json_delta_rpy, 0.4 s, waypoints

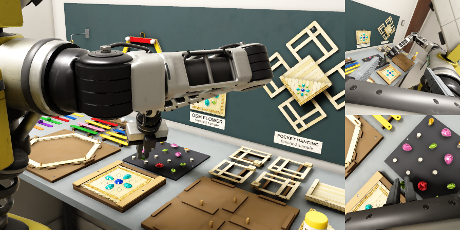R 439 -84 852, 33 30 -90, 67 -74 0, 12. L 208 249 1233, 30 -93 -22, -94 -33 12, 110. Base. Camera -388 -503 1288, 88 35 -32, 37 -93 2

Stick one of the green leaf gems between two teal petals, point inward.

{"right": {"position": {"x": -26.5, "y": -7.0, "z": 2.1}, "rotation": {"roll": 0.4, "pitch": -0.5, "yaw": -29.8}, "grip": 0.07}, "base": {"forward": -0.1, "left": 0.0, "turn_left": 0.0}}
